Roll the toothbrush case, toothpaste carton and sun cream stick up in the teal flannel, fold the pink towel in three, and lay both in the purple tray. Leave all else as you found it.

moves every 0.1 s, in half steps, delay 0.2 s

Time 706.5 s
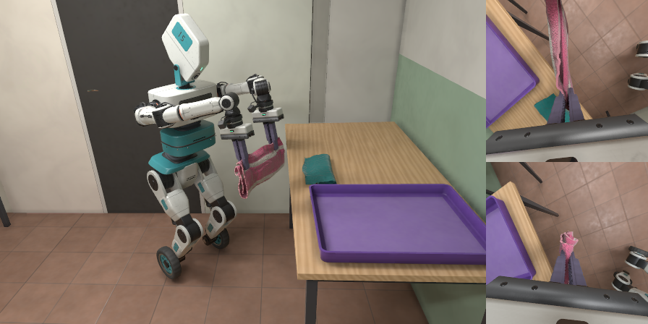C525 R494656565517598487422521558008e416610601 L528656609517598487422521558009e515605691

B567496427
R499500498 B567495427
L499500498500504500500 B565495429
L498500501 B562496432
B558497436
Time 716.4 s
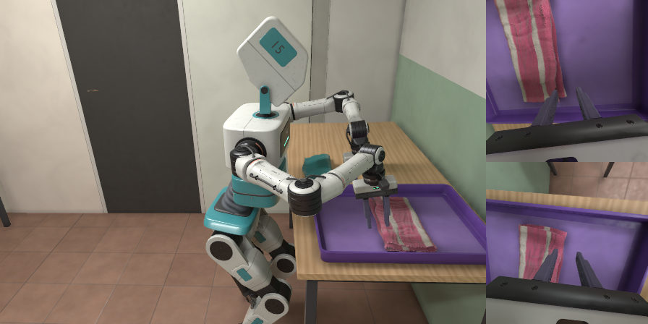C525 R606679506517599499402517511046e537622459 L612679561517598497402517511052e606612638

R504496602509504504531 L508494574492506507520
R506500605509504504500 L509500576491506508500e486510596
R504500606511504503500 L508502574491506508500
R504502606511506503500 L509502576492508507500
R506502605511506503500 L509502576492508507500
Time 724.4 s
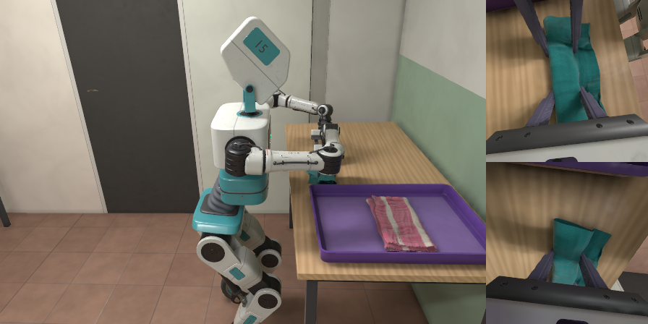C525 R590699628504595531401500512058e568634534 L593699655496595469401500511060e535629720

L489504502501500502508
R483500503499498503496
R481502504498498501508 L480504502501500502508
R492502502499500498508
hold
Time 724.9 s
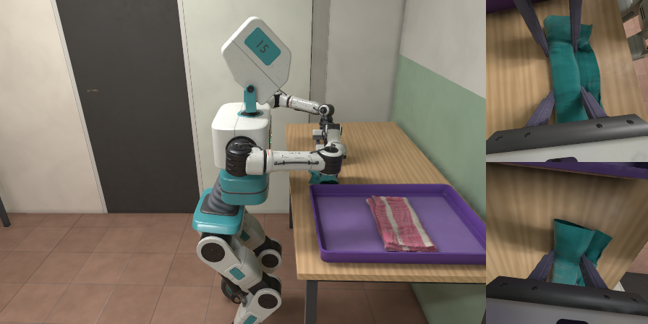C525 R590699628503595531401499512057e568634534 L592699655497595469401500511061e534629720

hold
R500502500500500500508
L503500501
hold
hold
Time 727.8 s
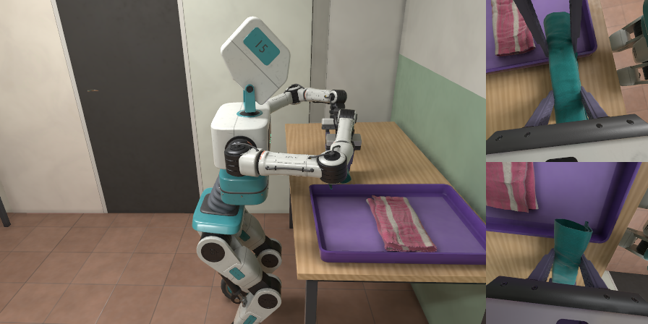C525 R594672584504595531401500512058e562624496 L597672611496595470401499512061e565620696

R513498395499498498500 L516496396e547488417
R513496395 L515498394
R511496396 L513498395499498498500
R511498396 L514498397
R511498396 L516498396
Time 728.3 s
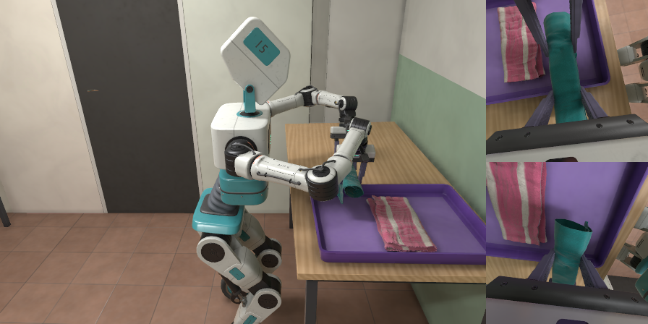C525 R597671558503595531401500511058e552626480 L600671585496595470401499511061e575617677

R513498395 L515498394
R511498396 L514498397
R510498402 L513498402
R509498421497498499500 L512498421
R507498445 L509498444
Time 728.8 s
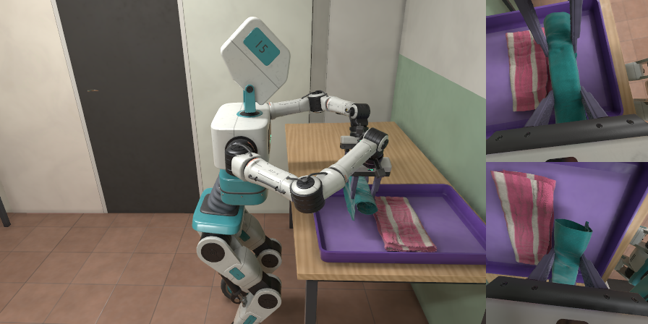C525 R600671526503595532401500511058e538627466 L603671553495595470401498511061e581616644

R505498472 L507498473498498497500
hold
L503500501
hold
hold
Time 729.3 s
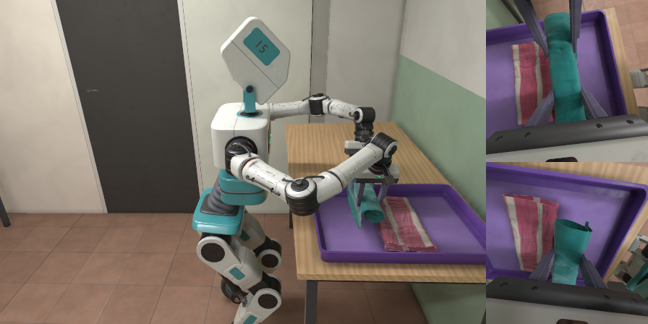C525 R602670519503595530401500511058e536627465 L604670546496595469401499510061e580616636

R503522498502498499500 L506520499
R510544497 L510544497
R507560496500496500500 L507560496500496500500
R496564498499496498508 L498564497
R481558499e481514488 L483556498499498498508
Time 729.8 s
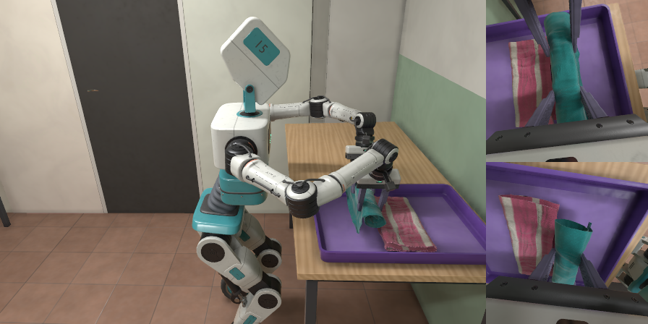C525 R603679518502595531400499509056e536630465 L605679545496595469400499509060e580620636

R469548502 L468546500
R461534504 L460534503
R455526506 L455526503
R454522504501500502508 L455522503e502500511
R456520505 L458522504
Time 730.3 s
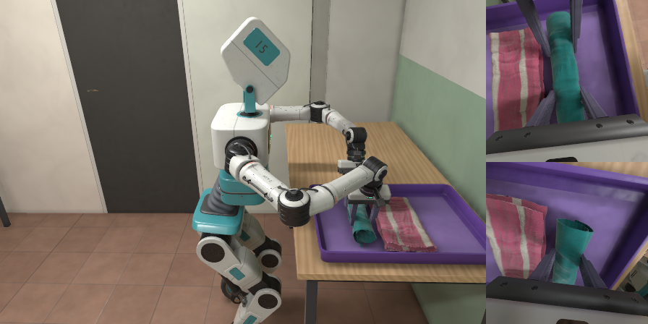C525 R594691518503595530400501509056e528634460 L597691546498595469400500509060e581625640

R468522505 L470524504
R481522504 L482524501
R491514501 L493516500
hold
R498506501501498502508
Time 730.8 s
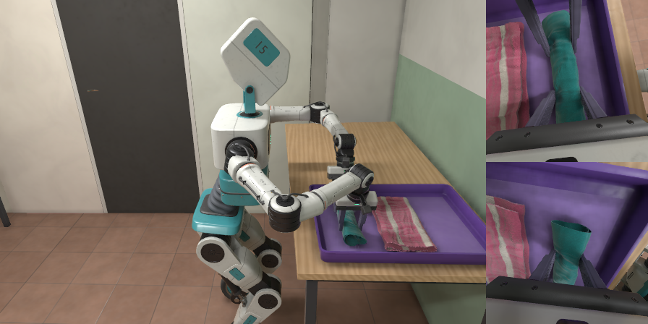C525 R587696519503595530400501509055e522635458 L590696546497595468400500509060e581626642

hold
hold
hold
hold
hold
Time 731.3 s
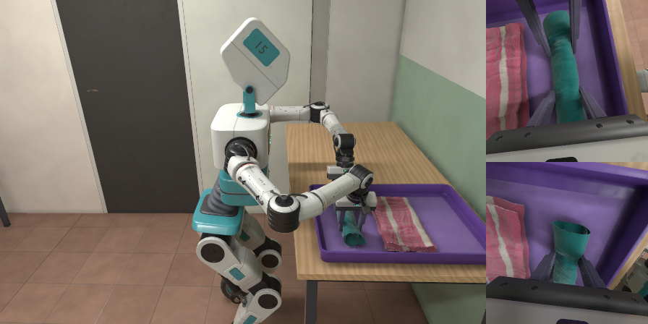C525 R587696519504595531400501509054e522635458 L590695546498595468400500509059e581626642

R500500500500500500500 L500500500500500500500
hold
L502500499500500500508
hold
R500500500500500500500 L500500500
hold
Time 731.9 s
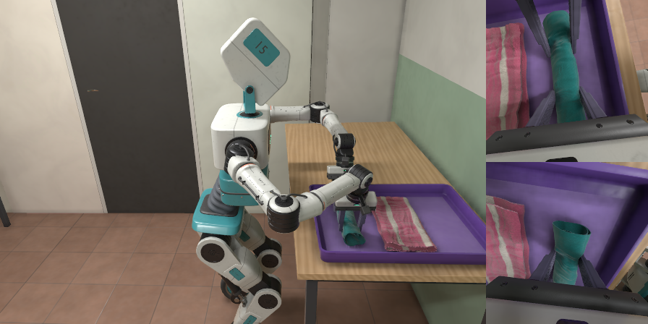C525 R587696519504595531400501509054e522635457 L590695546498595468400500509059e581626642

L500500500500500500508
hold
R500500500500500500527 L500500500500500500523
hold
hold
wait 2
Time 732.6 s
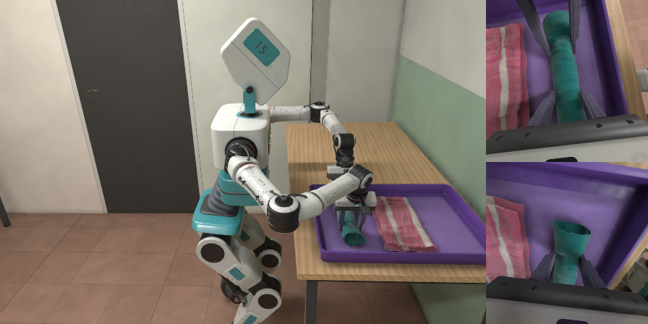C525 R587696519504595531400501509054e522635457 L590695546498595468400500509058e581626642

hold
R500496500 L500496500
R499480498499498503500 L500482500503500501500
R498462497499498503529 L501464502503500501529
R498444492497500502500 L498446508504500500500
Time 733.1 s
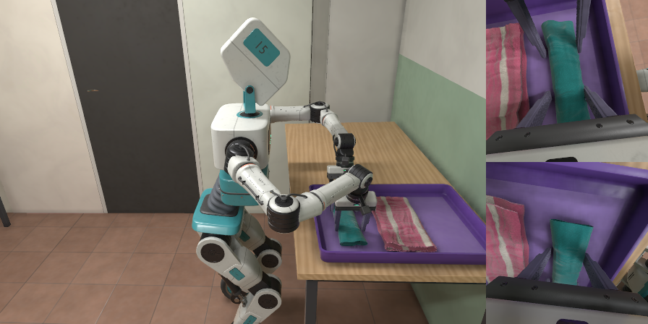C525 R587695519504595531400501509081e522635458 L590695546497595469400500509081e581625642

R493430481491500501500 L498432520509498499500
R486426464484500500500 L493426539518500499500
R482428448476500502500 L491426556525500499500
R480428438470500504500 L489428564529500497500
R481432435470500504500 L488436567529500497500
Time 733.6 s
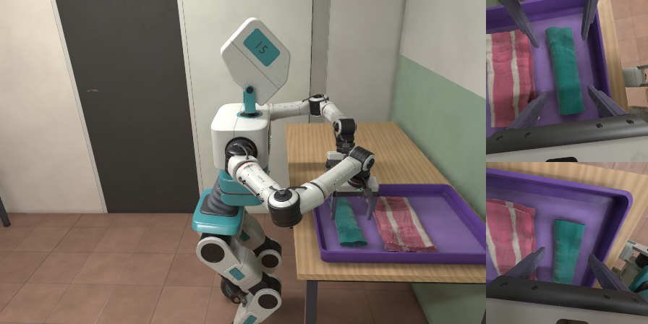C525 R585678513502598522400500509110e523628457 L589677553498598479400500509110e580613642

R483448447476500502500 L490448554525500499500
R489466465483500503500e498472501 L494464538519500501500
R494484482 L498484517
L499496505
L500500500
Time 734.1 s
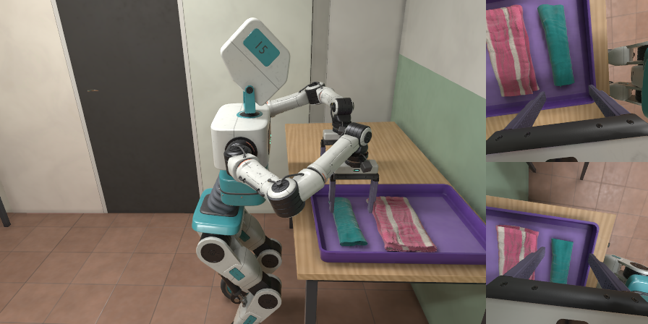C525 R581663499500600501400500509110e523621458 L586663567500600499400500508110e577603641

hold
hold
hold
L499502498
hold
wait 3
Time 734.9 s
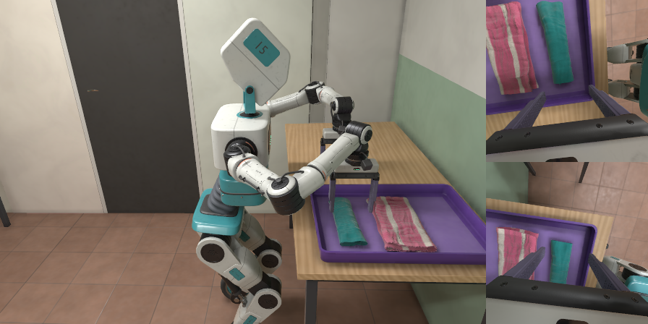C525 R580663499500600500400500509110e523621458 L586663567500600500400500509110e577603641

hold
hold
hold
hold
hold
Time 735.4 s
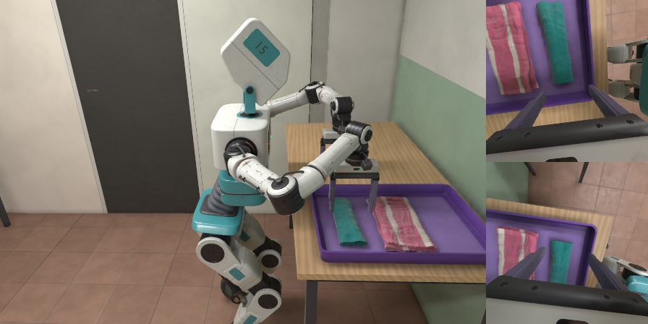C525 R580663499500600500400500509110e523621458 L586663567500600500400500509110e577603641

hold
hold
hold
hold
hold
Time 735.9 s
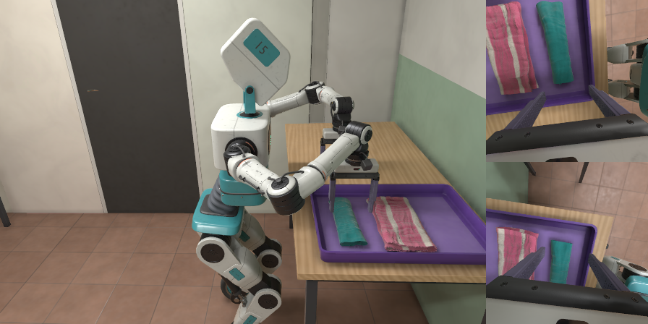C525 R580663499500600500400500509110e523622458 L586663567500600500400500509110e577603641

done
